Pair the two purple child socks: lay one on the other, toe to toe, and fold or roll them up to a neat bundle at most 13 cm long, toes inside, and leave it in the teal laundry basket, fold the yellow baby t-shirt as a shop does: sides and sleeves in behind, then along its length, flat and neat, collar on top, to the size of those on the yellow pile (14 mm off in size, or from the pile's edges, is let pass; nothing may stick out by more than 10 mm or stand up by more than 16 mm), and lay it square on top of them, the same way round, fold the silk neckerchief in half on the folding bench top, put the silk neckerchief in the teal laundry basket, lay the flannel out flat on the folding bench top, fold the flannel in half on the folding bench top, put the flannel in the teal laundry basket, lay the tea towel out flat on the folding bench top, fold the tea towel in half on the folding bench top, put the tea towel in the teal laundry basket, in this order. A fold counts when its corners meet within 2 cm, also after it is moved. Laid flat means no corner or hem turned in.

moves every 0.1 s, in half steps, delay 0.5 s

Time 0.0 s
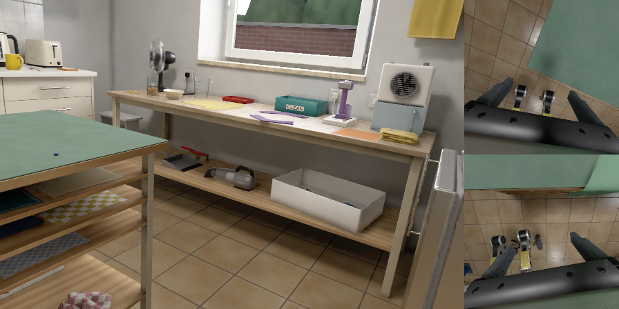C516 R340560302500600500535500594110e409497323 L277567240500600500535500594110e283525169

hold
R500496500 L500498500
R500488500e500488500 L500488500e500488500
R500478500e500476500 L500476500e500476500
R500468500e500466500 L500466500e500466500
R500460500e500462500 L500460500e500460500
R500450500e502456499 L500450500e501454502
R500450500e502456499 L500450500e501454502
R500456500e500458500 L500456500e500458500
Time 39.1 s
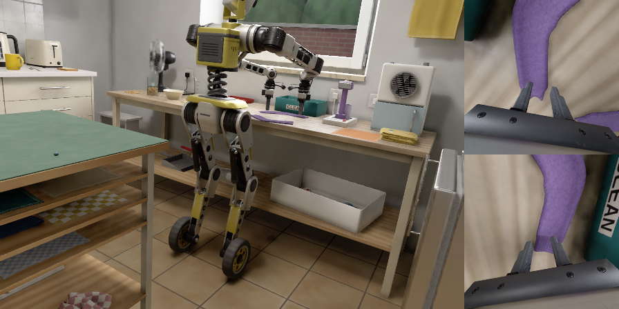C516 R611579772502600507532493595036e603506699 L563579788501600508492508401036e492507777

R498508501 L500510500
hold
R500502500
hold
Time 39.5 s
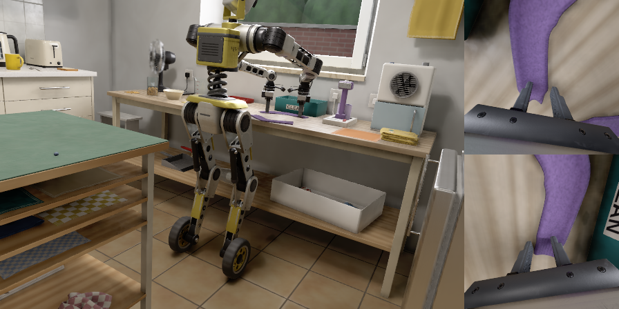C516 R611583772502600507532493595036e602508700 L562583788501600508492508401036e493509775

hold
L500504500
R502504499 L500506500
R500506500 L500508500
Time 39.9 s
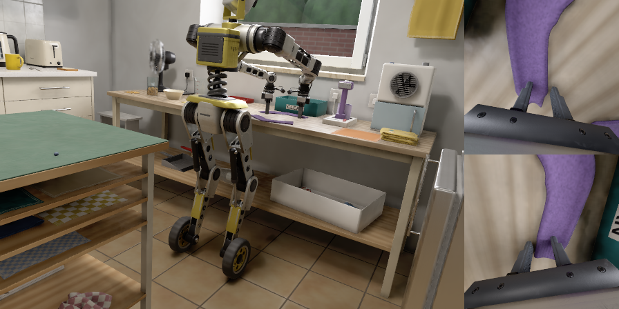C516 R611584772502600507532493595036e602508700 L562584788501600508492508401036e493509775

R500508500 L500510500
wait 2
R500506500 L500506500
R500504500500500500494 L500504500500500500494
hold
R501502502502500499500
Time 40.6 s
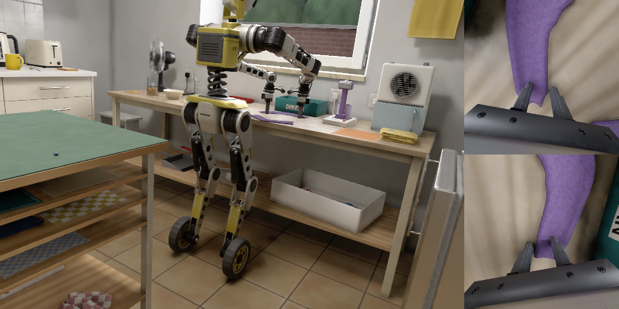C516 R611584772502600507532493595036e601508700 L562584788501600507492507401036e493510775

R501502502
hold
hold
R501502502500500500490 L500504500502500499492
R501504502500500500490
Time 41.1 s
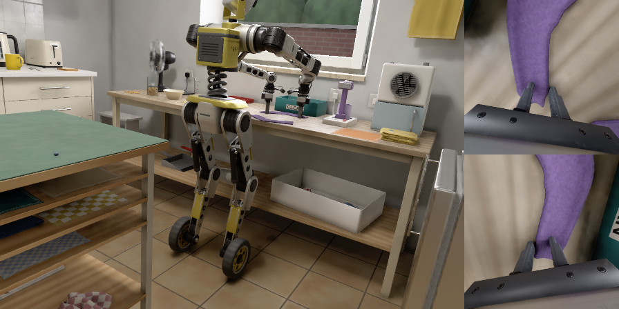C516 R611584772502600506532493595031e602508700 L563584788501600507492507401030e493510775

hold
R500502500500500500504
R500502500500500500497 L500504503501500502494
hold
L500502500500500500500
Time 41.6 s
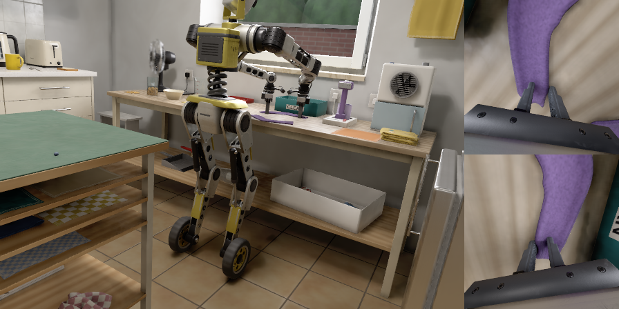C516 R611584772502600507532493595021e601508700 L563584788501600508492508401022e493510775

hold
R502502499500500500493 L500504500500500500494
hold
R500504500 L500504500
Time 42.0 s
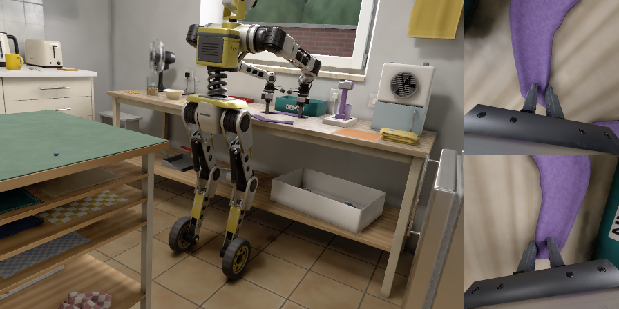C516 R611584772502600507532493595018e602508700 L562584788501600508492508401016e493510775

hold
R500504500500500500497 L500504500498500501497
R500504500500500500497
hold
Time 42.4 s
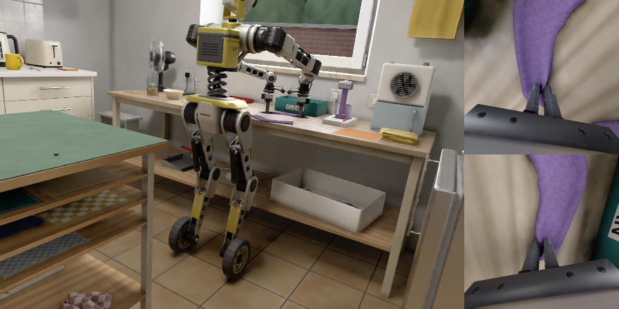C516 R611584772502600507532493595011e602508700 L563584788501600508492508401010e493510775

hold
R499504498498500501495 L499504498499500498495
hold
hold
hold
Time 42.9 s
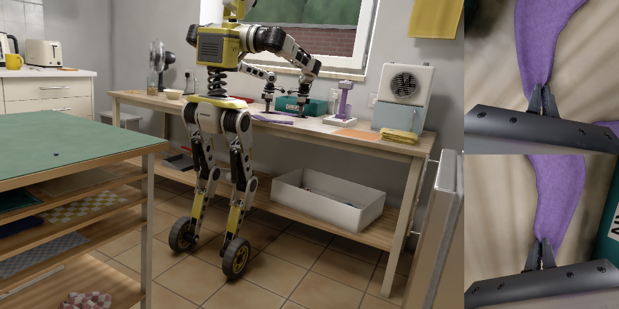C516 R611584772502600507532492594006e602508700 L563584788501600508492508401005e493510775

hold
hold
hold
hold
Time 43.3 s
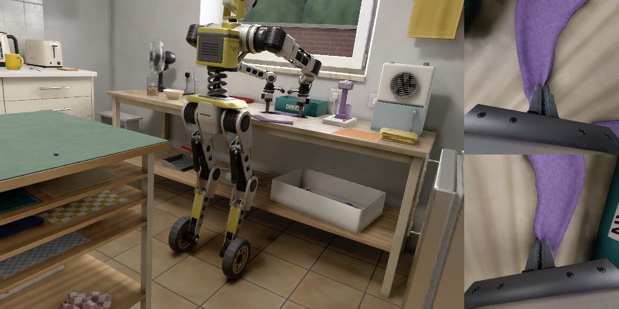C516 R611584772502600507532493594004e602508700 L562584788501600508492508401003e493510775

R500494500 L500496500
R500484500497500500500 L500484500498500501500
R500474500 L502474499497502500500
R498468501497500500500 L502466499497502500500
R498464501 L502462499496504501500e499476511
R498460501497502503500 L500460500496504501500
R500458500496502501500 L500460500496504501500
R498458501496502501500 L502458499496506501500
R498458501496502501500 L502460499496506501500
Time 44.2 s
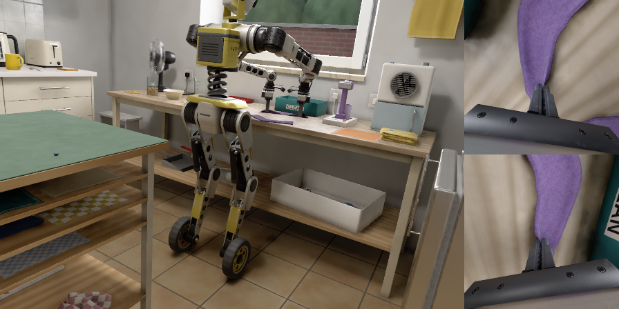C516 R611580772502600506532494595004e603506700 L562580788501600507491507401003e492508777

R500462500497502503500e505476503 L500462500496506501500
R500466500497502503500 L500466500496506501500
R499470498496502501500 L502468499496508501500
R496472493496504501500 L499472496496510501500
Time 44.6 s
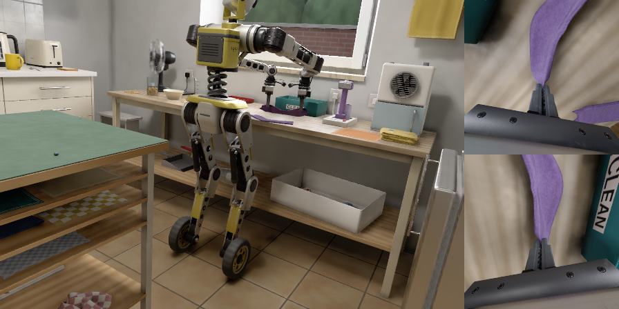C516 R611572772502600503533496594004e604502700 L563572788501600504488504401003e492503779

R493474485497504503500 L495474488497512503500
R488474473497506503500 L490474482497514503500
R482474463497508503500 L485474473497518503500
R476474453494510502500 L482476466494520502500
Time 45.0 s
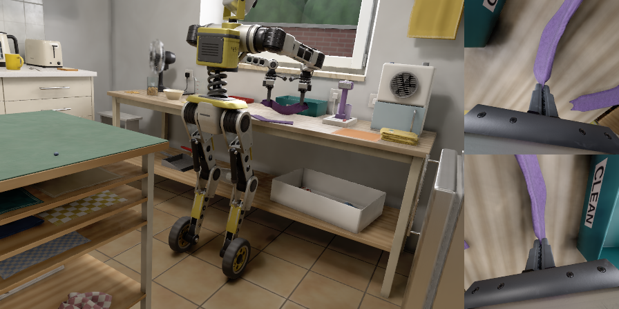C516 R611564772500600501535499594004e605498701 L563563788500600501483501401003e491499780

R472476445494510502500 L479476460494522502500
R468478438495512504500 L477478457494522502500e481490511
R467482433495512504500 L475480455496522501500e481490511
R466484435494510502500 L474484454496522501500e482492510
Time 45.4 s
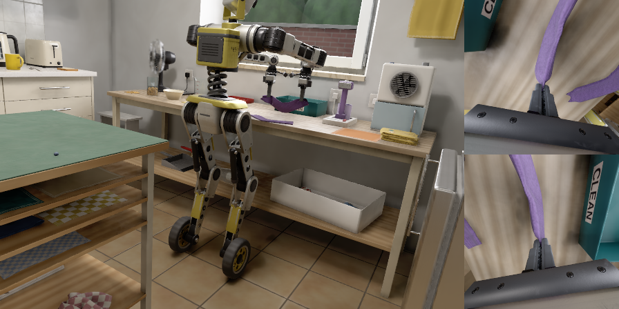C516 R608557767499600498539502592004e609496696 L561557784499600498472498404003e490497782

R464486436494510502500 L474486454494520502500
R465490440494510502500 L474490457494518502500
R468494443493510504500e513494463 L476494460494516502500
R469498448494508505500e509494471 L476498463494514502500
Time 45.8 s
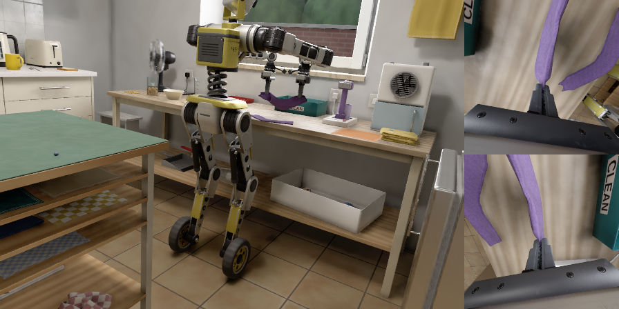C516 R602552754497600495547506588003e614495685 L556552775497600495457494410003e486495784

R467500449495508504500 L475500461494512502500
R465504446494508502500 L474502460494512502500
R463504444494508505500 L474504460493512504500
R462504443494508505500 L472506458491512502500
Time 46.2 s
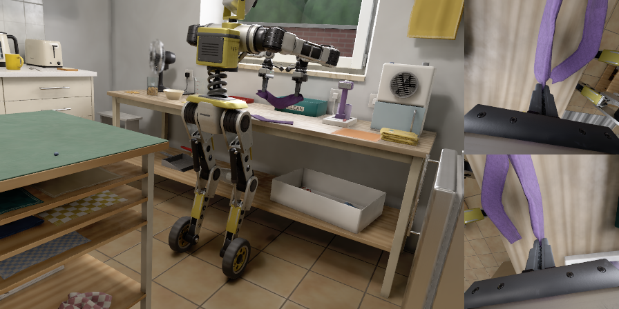C516 R594550741495600491553510584003e618494677 L550550765495600492445490417003e483495785

R461506441494508505500 L471506456491510502500
R461506441494508505500 L470506455494510502500
R462506443494508505500 L469506458494510502500
R463506444494506505500 L471506459493510501500
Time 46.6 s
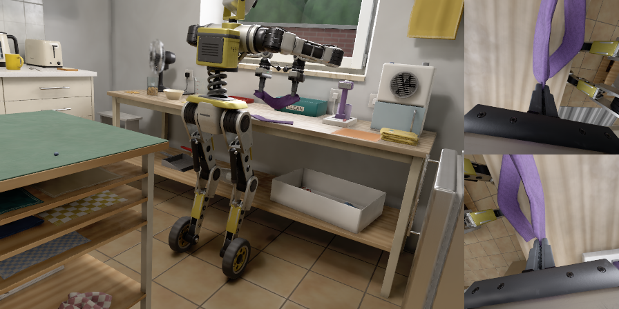C516 R588550731493599489557514581003e619495669 L545550758492599489438487422003e481497786

R464506449494506505500 L473506462491508502500
R468506453495506504500 L476506465494508502500
R471506456495506504500 L478506468494508502500e497502500
R475506464495504504500 L482506473496506501500
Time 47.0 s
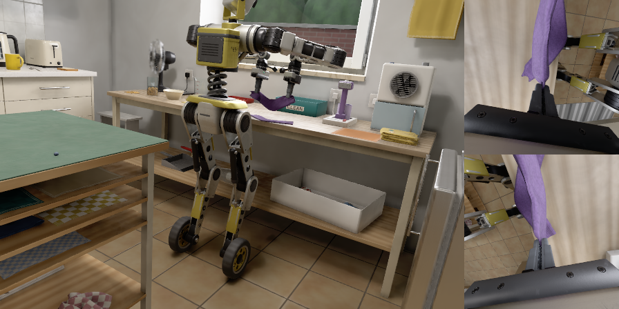C516 R579551718488598485561519577003e620496662 L539551749490598485433482428003e478500786

R480504473495504504500 L485504479496504501500
R486504480 L487504485
R491502487 L492502491498502501500
hold
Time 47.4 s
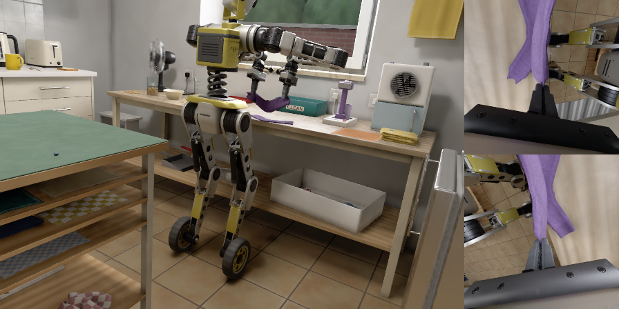C516 R572552708484597483564523573003e620496656 L533552741488597480429478434003e477502786

R499500498
L500500500
hold
hold
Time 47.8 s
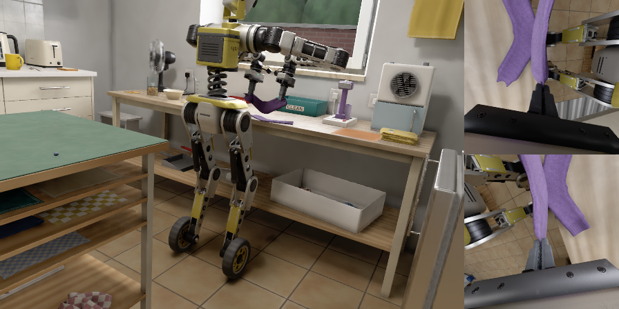C516 R568553702482596481565526571003e620497654 L530553737486597478427475436003e476503786

hold
hold
hold
hold
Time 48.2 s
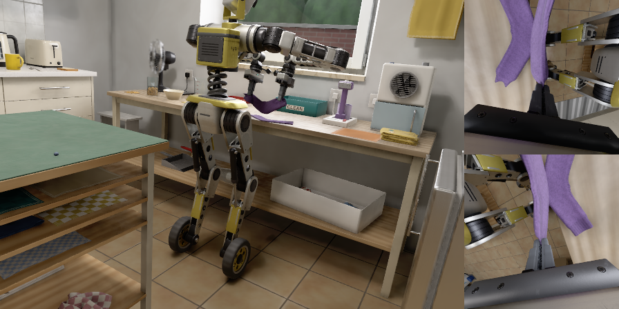C516 R567553701482596481565526571003e620497654 L530553736486597478427475436003e476503786

hold
R500510500 L500508500501504502500
R501520502500502503500 L500518503501506504500
R504526502 L501528504501508504500
R505528503500500503500 L500530506501508504500
R504528505e500502503 L501528507501508504500
R507524505498500501500 L502524509500506506500
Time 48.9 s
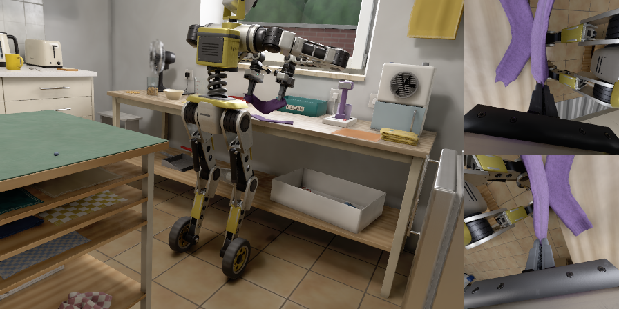C516 R567554702482596481565526571003e620497654 L530554736485597479426475437003e477503786

R511518509497500503500 L506518510498502504500
R514512514495500504500 L512512514495500504500
R517508520494500505500 L518510519493500504500
R519508523491500505500 L522508523491500505500
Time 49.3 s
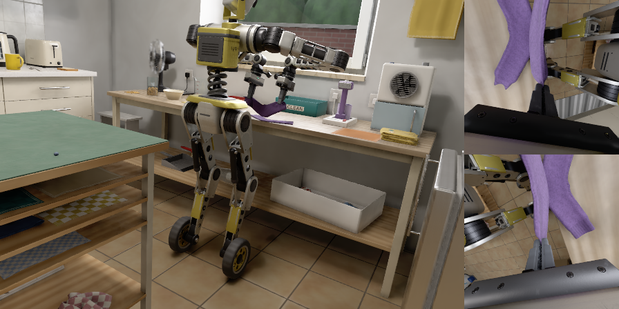C516 R568559702480596481565528571003e619499654 L530559737481596480424473441003e478505785

R521510524491500505500 L522508523491500505500
R521510524491500505500 L521510522491500505500
R520512520491500505500 L518514521491500505500
R517516520491500505500 L518516521491500505500
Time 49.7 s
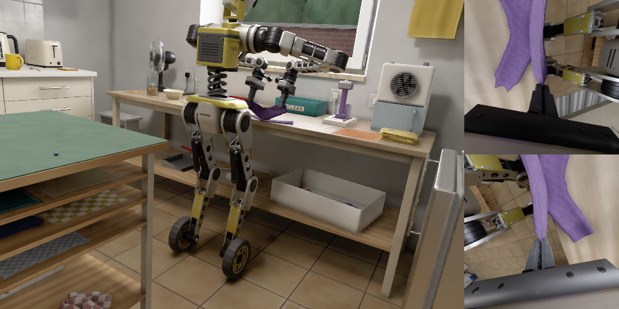C516 R571563704478595478564531570003e619500656 L532563740478595478424469443003e480506783

R517522517491500505500 L517520517491500505500
R516524515492500506500 L516524515492500506500
R513524515494500505500 L513524515494500505500
R512524514494500502500 L512524514495500504500
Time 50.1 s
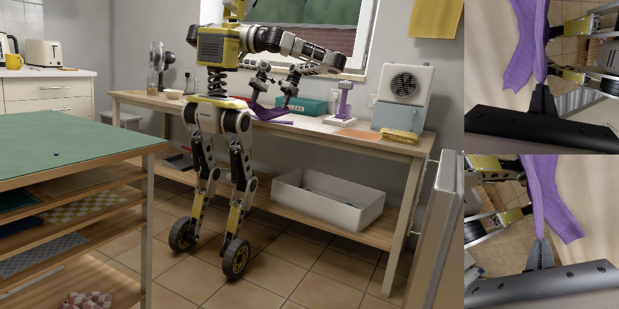C516 R575565710474592471562539568003e619501661 L537565745474592471426461445003e483507782

R509526511494500502500 L509526511496500501500
R509528508 L508528509497500503500
R506530508497500503500 L506530508497500503500
R506528508 L506530508
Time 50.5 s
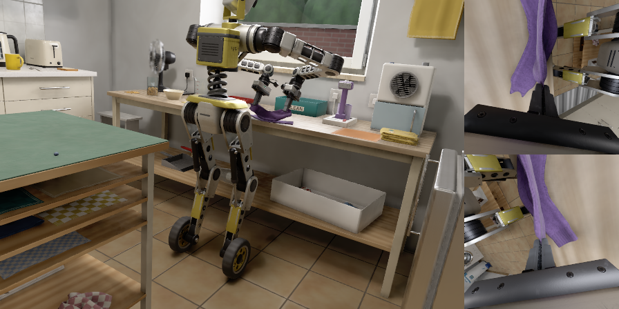C516 R579570713470589466561545565003e617504666 L540570749470589466428455447003e487510779

R504522505498500501500 L505524506498500501500
R503516503 L503516503
hold
hold
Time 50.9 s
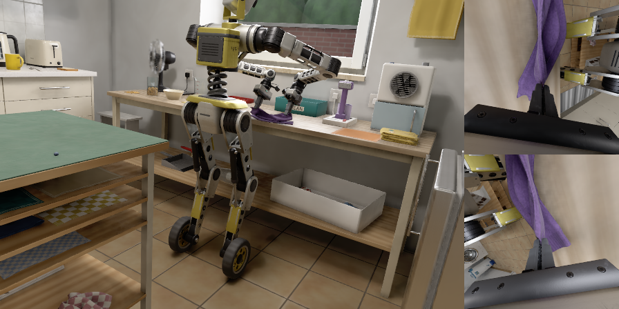C516 R581576716468587463559549564003e616507670 L542576751468587463429452449003e490512776

R500500500
hold
R502500499498500501500
hold
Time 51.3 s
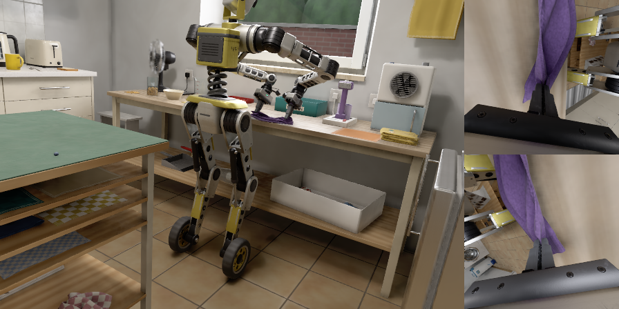C516 R581580717468587462559550563003e615509671 L543580752467587462429451449003e491514774

hold
R498500501
hold
hold
hold
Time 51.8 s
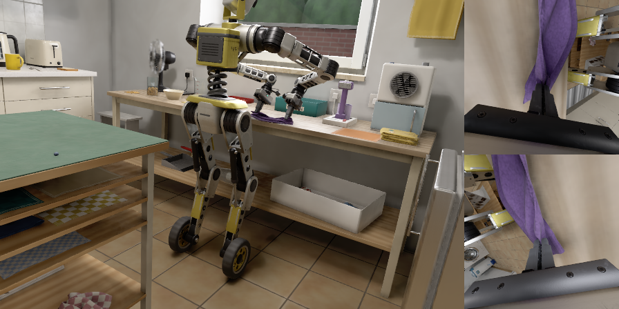C516 R582580716467586462559550563003e615509671 L543580752467587462429451449003e491514774

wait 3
R503498503500500500510 L503498503498500501510
R504494505500500500522 L505496506498500501522
R506492508 L508492506
R511492509500500500510 L509492508500500500510
R510492512 L510492512
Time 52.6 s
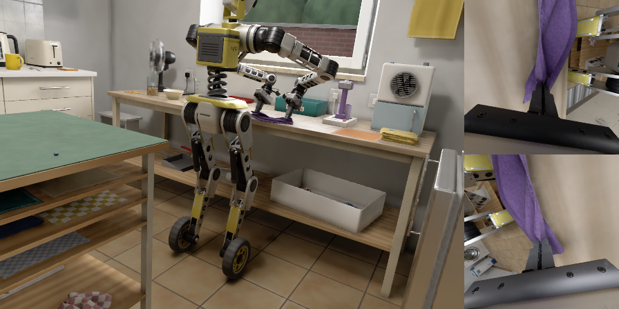C516 R581580717467586462559550563003e615509671 L543580752467587462429451449003e491514774

R510492512500500500504 L512492514500500500504
R513492515 L513492515
R516494518500500500503 L514494517502500499503
R517496520 L518496519
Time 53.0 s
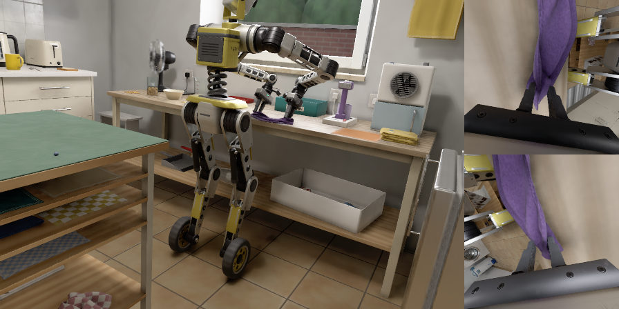C516 R582579718467586462559550563035e615508672 L544579753467586462429450450034e493513773

R517498520500500500503 L520498520500500500503
R516496515 L516496515
R512494511502500499505 L509494511500500500505
R507488505503500497500 L502488506503500497500
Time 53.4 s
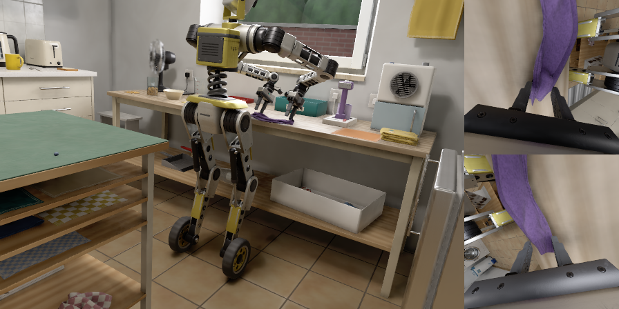C516 R585577721467586462559551563042e615508674 L547577756467586461429450450042e496511772

R504482499505500493506 L498482501505500493506
R503474495508500491500e514476480 L496474498509502489500e470482533
R503466495514502488506 L492466496514502488507
R502460493517502486500 L488460495517504486500
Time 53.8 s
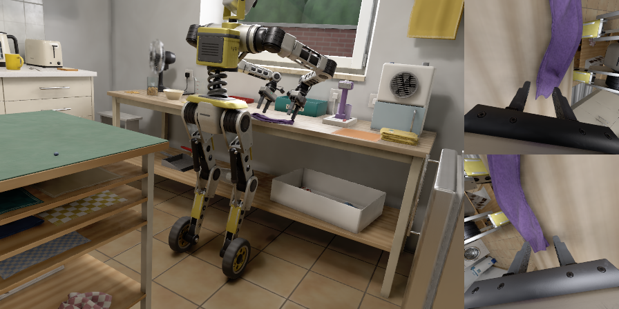C516 R589576725467586462559550563050e614507677 L551576760467586462429450450050e500510770

R500456494520502483507 L485456495519504482506
R500452494521502482500 L485452495520504480500
R502450493521502482506 L486450493520504480506
R502452493521502482500 L485452492520506480500
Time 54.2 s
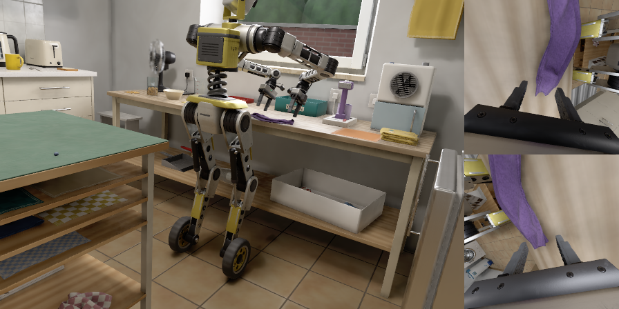C516 R590572724472590466561544565062e617503673 L550572760472590467426457448063e494507776

R500456494521502482503 L485456492520506483504
R499460496518500484500 L488460495518504484500
R502466496515500487500 L490466495515502487500
R500478497511500491500 L492476496511502491500e491478508
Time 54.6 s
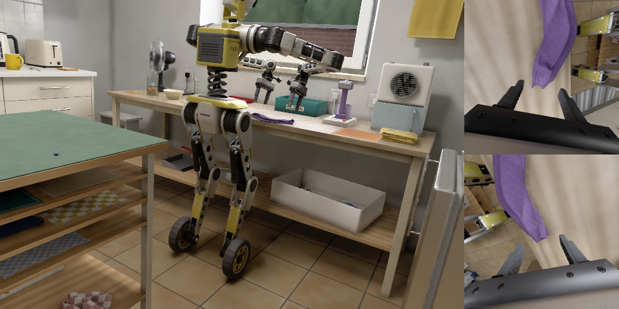C516 R590562723484597481567525570075e619497664 L547562759484597481420476445075e484501783

R500486497506502495500 L496486498506502495500
R500492500503500497500 L499494498
R500498500502500499503 L500498500
hold
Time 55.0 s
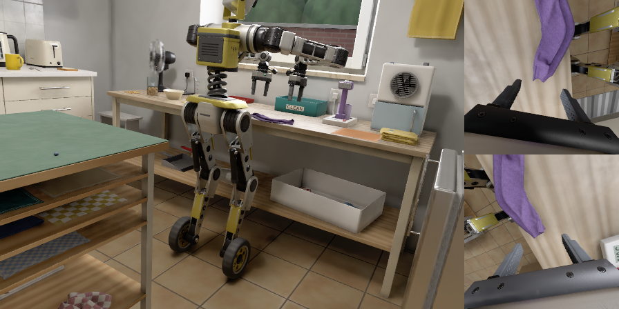C516 R590552722496600496570506572078e621493657 L544552758497600496416495445079e479496787

hold
hold
hold
R488506502500498503500 L498502501500496500500
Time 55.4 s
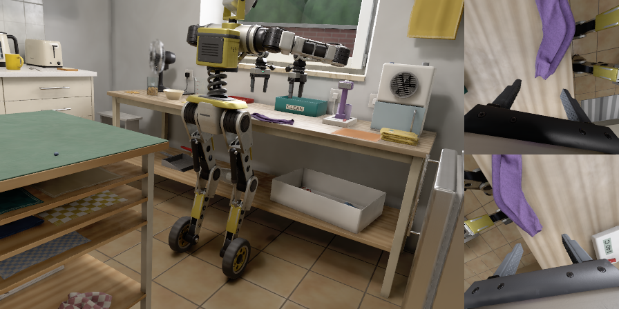C516 R590549721500600500570500571078e621493656 L543550757500600500416500446079e478494788

R476512502501496507507 L498502501500490500500
R464518501503496510500 L497504503499484498500
R459520504505496512508 L494504502499480498497
R454524505505494512500 L493506504499478498500
R451526505505494512505e498512510 L494508505497476500500
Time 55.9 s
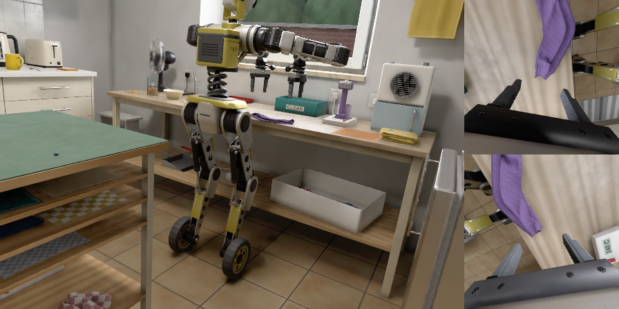C516 R590550721500600500570500571081e621493656 L543550757500600500416500446079e478494788

R449528504505494512500e498514510 L494508505496474498500
R449530504506494513505e495520510 L492508506496472498496
R449532504508494512500e493522511 L491508505497470500500
R451532505506496510503 L491508505497468500500
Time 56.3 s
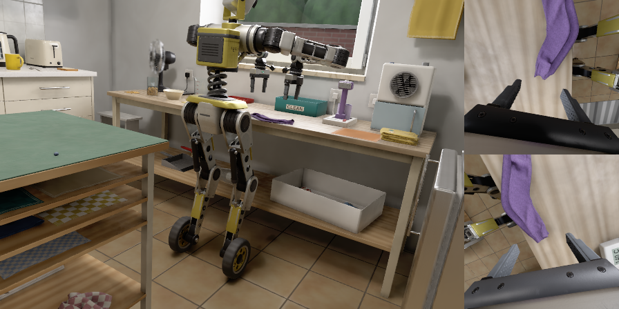C516 R582554722492600503568503574094e620496657 L542550758501600499423500436076e476495788

R457530505505496509500 L492508506496466498500
R463530505504496507500 L491510508496466498495
R470530505502496506500 L492510506494466500500
R475528505504498505500 L492508506494466500500
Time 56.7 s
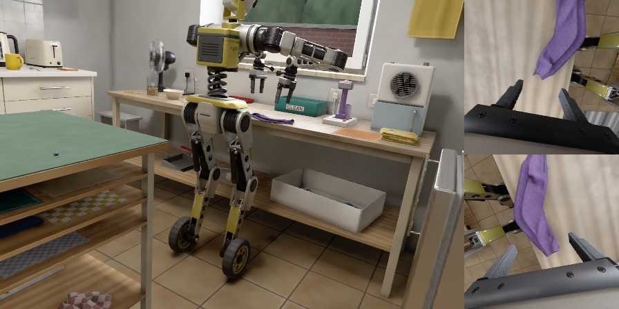C516 R571560723483598506564506577104e619500660 L541552759502600497438499422072e473497789

R483528504503498503500 L491508508496464501500
R488530505502498499500 L490510506496466501495
R491532505 L491510505494468500500
R490532506503500497500 L492508506494468500500
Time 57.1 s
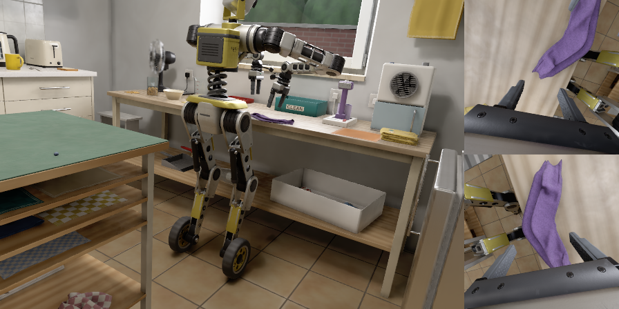C516 R562567724477597509561507579107e618505663 L539554760504600495459497409067e469500789

R491530505504500499500 L492508506496468501500
R493530504504500499500 L492508506496470501497
R494528502503500497500 L493508504496474501500
R494524502503500497500 L493506504496476501500
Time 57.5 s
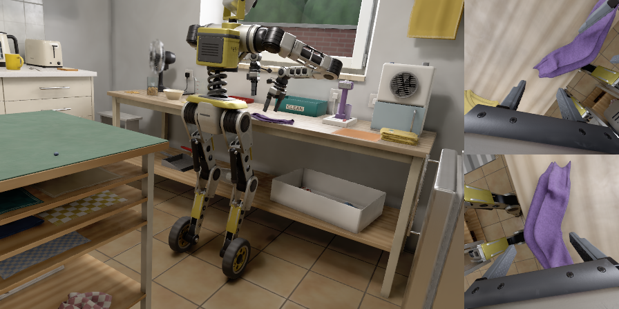C516 R558573725476597510560507580107e616509665 L537556762505600492484493401062e465502789

R496516501 L494506505497478500500
R498510501502500499497 L495506504497480500500e490498501
L497504503497484500500
R499502498500500500488 L498502504498486501497
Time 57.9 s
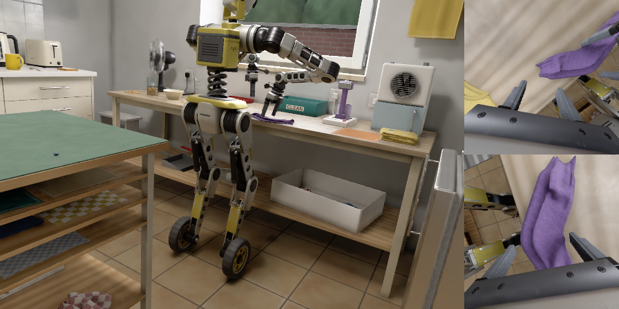C516 R556580726477597512560504580107e614512666 L535558763507599490507489401059e462504789

L497504503498490501500
R499500498 L498502501498494501500
hold
hold
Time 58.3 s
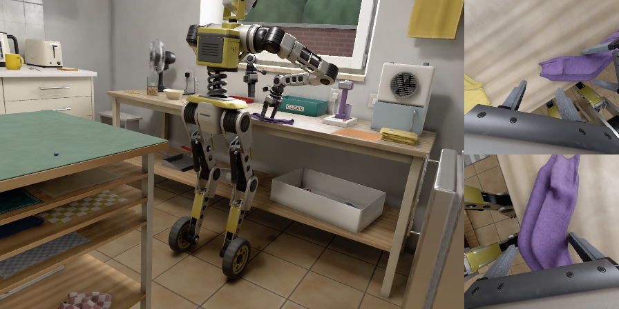C516 R556583727478597514560502580104e614513666 L534559764509599489524487404059e460504789

R500500500500500500487
R499500498
R499500498500500500488
hold
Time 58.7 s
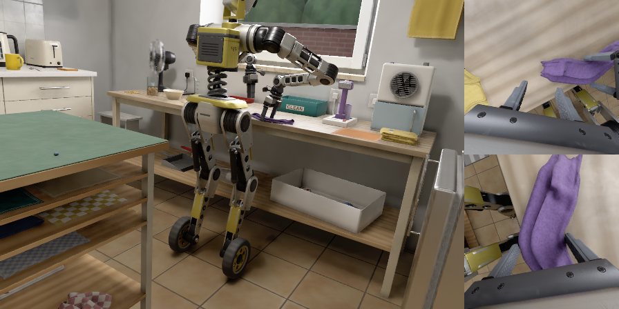C516 R556583726478597514560502580092e614514666 L534560764509599488529486405056e459504789

R499500498500500500496
hold
R499500498500500500506
hold
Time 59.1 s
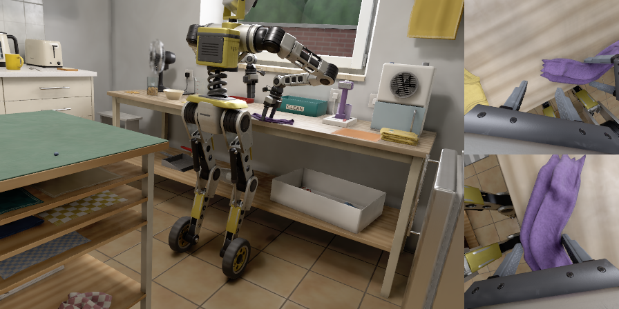C516 R555583726478597514560502580067e614514666 L534560764509599488529486405056e459504789

hold
hold
R500498500500500500511
hold
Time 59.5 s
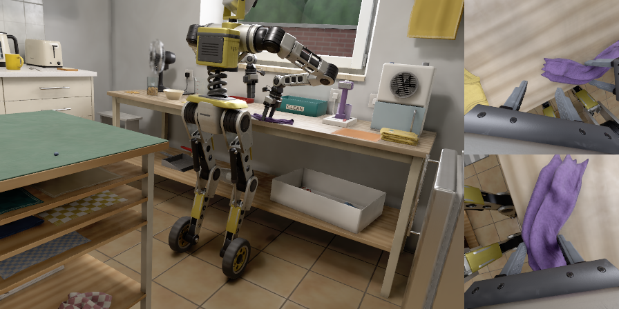C516 R555583726478597514560502580063e614514666 L534560764509599488529486405056e459504789

R501498502500500500506
R501498502
R500498500
hold
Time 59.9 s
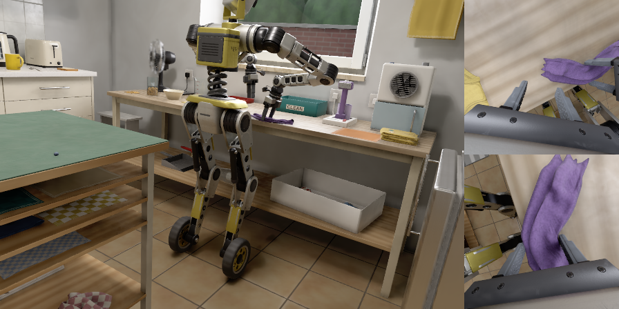C516 R555583726478597514560502580080e614514666 L534560764509599488529486405056e459504789

hold
hold
R503492500 L501502502
R503482500499500498500 L504504502501498502497
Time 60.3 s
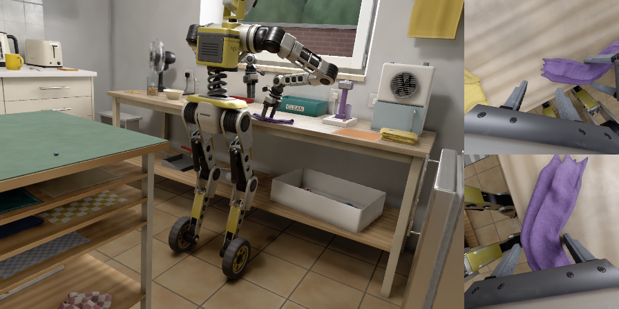C516 R555583726478597514560502580086e614513666 L534560764509599488529486405056e459504789

R504474499499502498500 L507506502
R507470499497504497500 L507506502501496502500
R507466499497506497500 L508508501500496503500
R510468499497506497500 L510510502501496504500
R512472498497506497500 L510512502
R510476497496506498500 L508512501503498503500
